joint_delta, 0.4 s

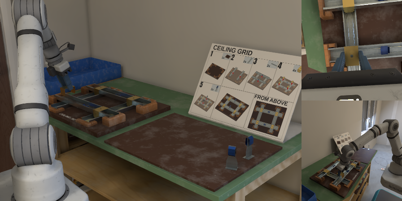R joints -60 30 88 -20 52 65, 423 505 954, 33 3 -94, 10 -99 0, 34. Torso joints 407. Camera -336 -1066 1471, 57 75 -33, 79 -61 -3

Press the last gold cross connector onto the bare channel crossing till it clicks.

R501503504499493502466
